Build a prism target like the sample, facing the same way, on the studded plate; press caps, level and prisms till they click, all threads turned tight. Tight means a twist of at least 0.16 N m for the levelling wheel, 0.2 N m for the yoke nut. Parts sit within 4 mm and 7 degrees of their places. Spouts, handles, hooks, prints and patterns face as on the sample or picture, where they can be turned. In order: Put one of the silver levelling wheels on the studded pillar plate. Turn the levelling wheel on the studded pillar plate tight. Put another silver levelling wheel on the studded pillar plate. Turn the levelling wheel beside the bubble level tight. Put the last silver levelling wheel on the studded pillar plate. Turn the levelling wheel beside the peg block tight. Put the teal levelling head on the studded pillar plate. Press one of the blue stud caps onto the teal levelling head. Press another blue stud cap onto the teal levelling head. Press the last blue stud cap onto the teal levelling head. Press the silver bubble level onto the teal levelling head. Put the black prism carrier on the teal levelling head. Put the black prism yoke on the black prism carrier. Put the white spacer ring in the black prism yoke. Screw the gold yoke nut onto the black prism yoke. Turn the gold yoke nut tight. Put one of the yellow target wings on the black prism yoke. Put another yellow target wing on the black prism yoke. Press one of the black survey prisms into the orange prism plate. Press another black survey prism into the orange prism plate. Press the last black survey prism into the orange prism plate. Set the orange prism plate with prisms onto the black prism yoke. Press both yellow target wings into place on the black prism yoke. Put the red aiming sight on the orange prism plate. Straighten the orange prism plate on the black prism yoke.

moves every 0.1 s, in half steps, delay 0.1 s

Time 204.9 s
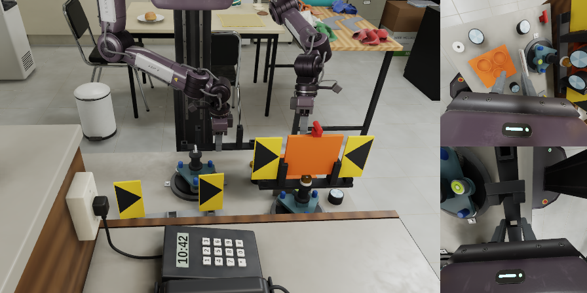C536 R504676494500600500494500600032e421599522 L570652474502594466470468410032e561581576

R462422437
R461426433
R459430432
R456436430
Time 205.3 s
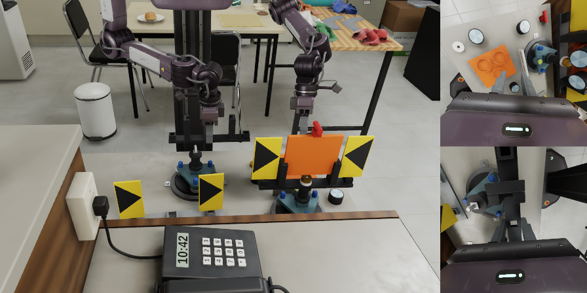C536 R496658480500600500494500600032e422599529 L570652474502594466470468410032e561581576

R459450434
R465470443
R480496462
R494516485
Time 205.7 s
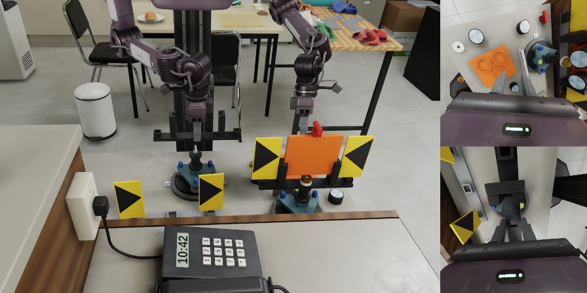C536 R487648465500600500494500600032e429599531 L570652474502594466470468410032e561581576

R498516499
hold
hold
hold
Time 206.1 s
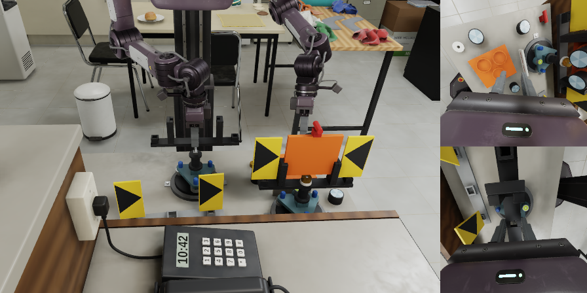C536 R486651463500600500494500600032e428599529 L570652474502594466470468410032e561581576

R499508502
R498518500
R498522500
R499522502500500500500
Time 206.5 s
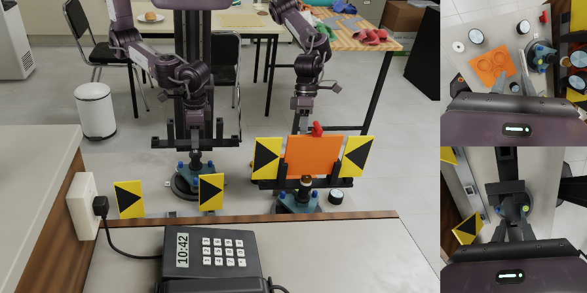C536 R486653463500600500494500600032e428599529 L570652474502594466470468410032e561581576

R497522503
R499520502
R499516502
R498512500
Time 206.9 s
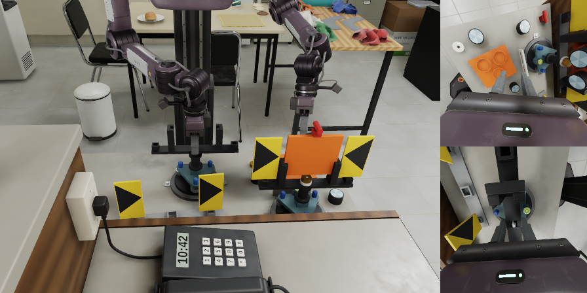C536 R486658463500600500494500600032e426599527 L570652474502594466470468410032e561581576

hold
hold
hold
R499504502
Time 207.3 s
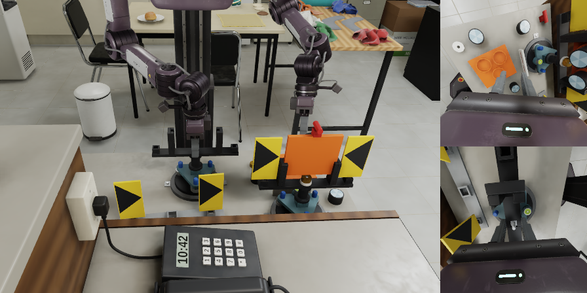C536 R486660463500600500494500600032e425599526 L570652474502594466470468410032e561581576

R499508502
R499506502
hold
hold
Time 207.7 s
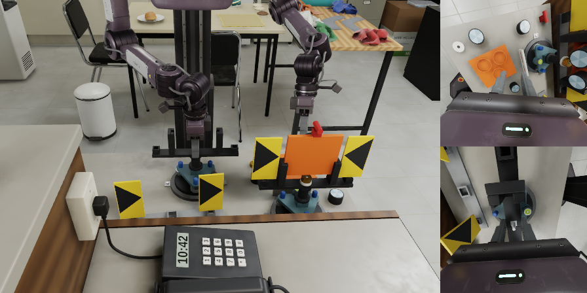C536 R486661463500600500494500600032e425599525 L570652474502594466470468410032e561581576

R497506503500500500512
hold
hold
hold
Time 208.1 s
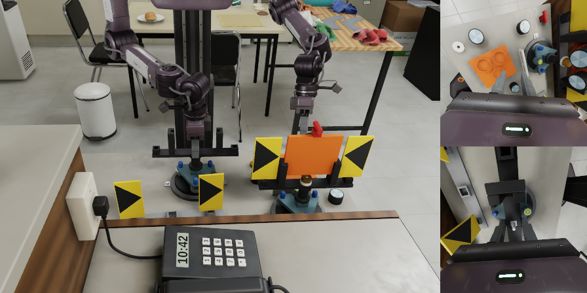C536 R486661463499600500494500600042e425599525 L570652474502594466470468410032e561581576

hold
R499498502
hold
hold
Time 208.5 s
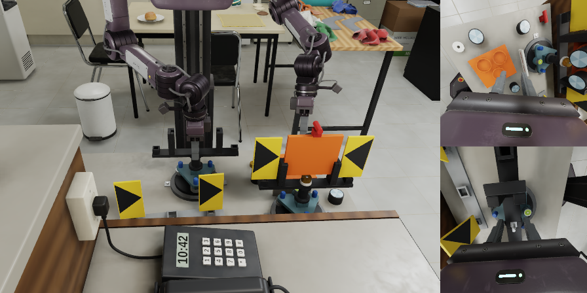C536 R486662463499600500494500600044e424599525 L570652474502594466470468410032e561581576

hold
R498474500 L511508520504500499515
R498446500 L526522541510504500500
R499422502 L541538560516508498500
R497406503 L550552572520510499500
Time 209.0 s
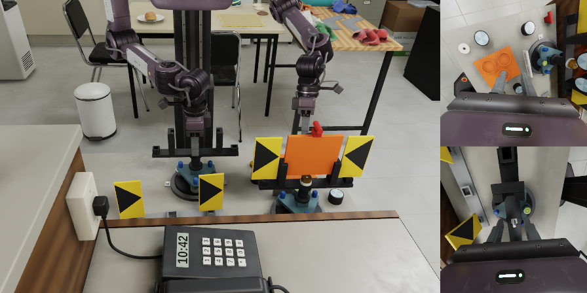C536 R486656463500600500494500600044e426599527 L573655478502595469469471409032e562580577

R484402500496500501500 L551560574525512500500
R466408496494500499500 L550564572526512498500e527496485
R437432488492500500500 L547566567524512498500e524500482
R412458484490500500500 L541566560520510499500
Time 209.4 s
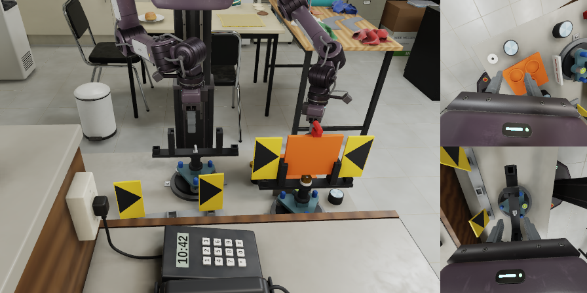C536 R483635462500600497494503600044e433598534 L585668494501599487461488409047e569578576

R397484484490500500500 L527556545516506500500
R397504484489500498500 L514540525510504500500
R397518482487500499500 L505522513
R399524481488500501500 L501506504
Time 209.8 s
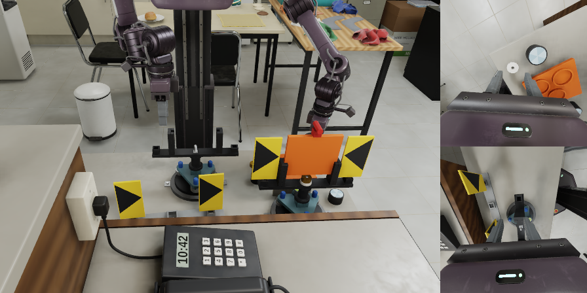C536 R462630458501599490494510599044e429597543 L592681503500600499456499410047e573578571

R401528483487500499500
R401532483485500499500
R404536484485500499500
R402538485487500499500
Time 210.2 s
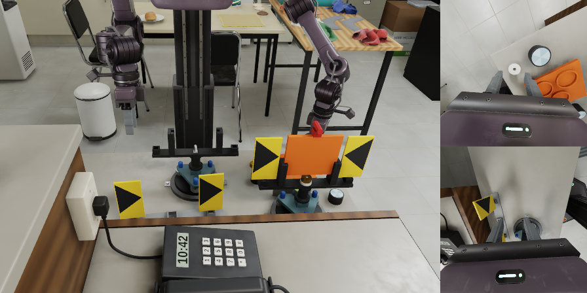C536 R440637454502598480494520598044e426595550 L592682504500600500456500410047e573578571

R403538482488500501500
R405540482488500501500
R406538484490500500500
R410534485492502500500
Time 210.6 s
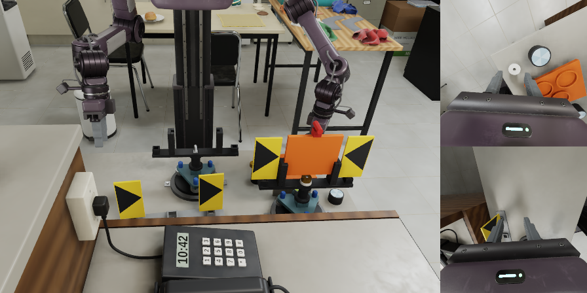C536 R419646449502596471494529595044e426595552 L592682504500600500456500410047e573578571

R427524489494502499500
R447514492496500499500
R473506498
hold
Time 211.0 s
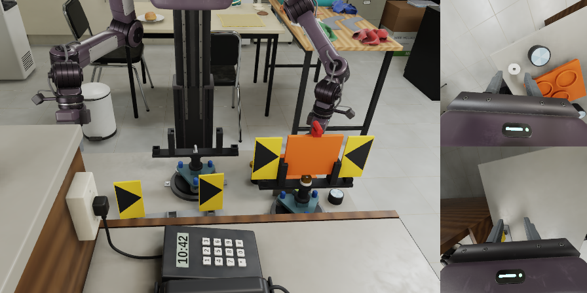C536 R403652446503594466495534594044e425596547 L592682504500600500456500410047e573578571

hold
hold
hold
L500522500
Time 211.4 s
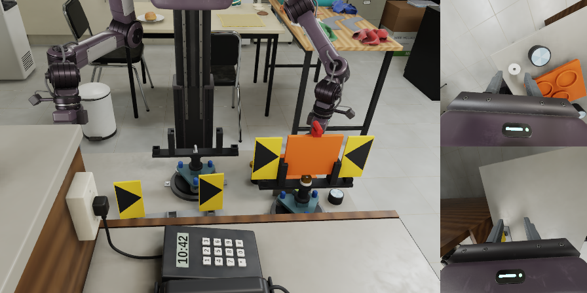C536 R402652446502594466495534594044e425596546 L592682504500600500456500410047e573578571

L500542498
L500542498
L500532500500500500500
L499518502
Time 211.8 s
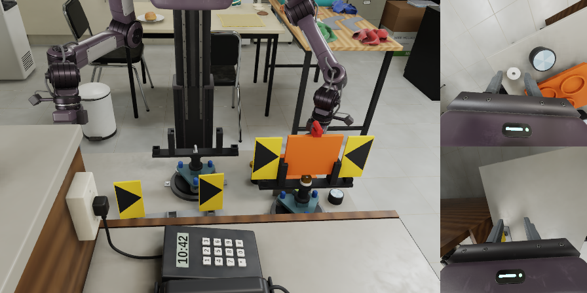C536 R402652446502594466495534594044e425596546 L592689503500600500456500410047e574580568

hold
L499498502
hold
hold
